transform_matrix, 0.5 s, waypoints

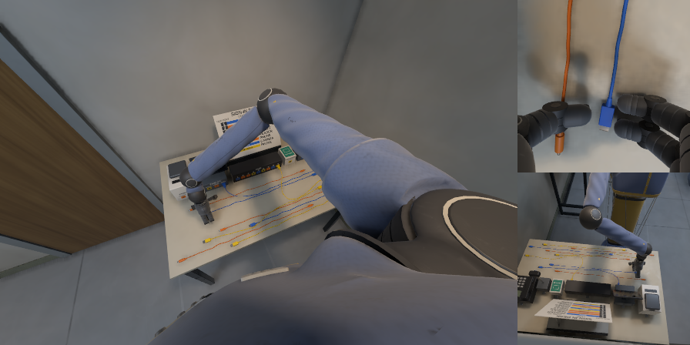R 633 87 13, 14 6 -99, -98 -11 -15, 26, tips 0 -25 159, 15 24 160, -15 23 161. Base. Camera 128 -32 938, 56 -23 -79, -38 -92 0
matrix: 0.113 -0.983 0.142 0.633 -0.993 -0.106 0.055 0.087 -0.039 -0.147 -0.988 0.013; gripper: 0.026; thumb: 0.000 -0.025 0.159; index: 0.015 0.024 0.160; middle: -0.015 0.023 0.161
base: 0.000 0.000 0.000

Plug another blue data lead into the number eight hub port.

matrix: 0.118 -0.982 0.147 0.633 -0.992 -0.110 0.059 0.086 -0.042 -0.153 -0.987 0.001; middle: -0.015 0.024 0.160
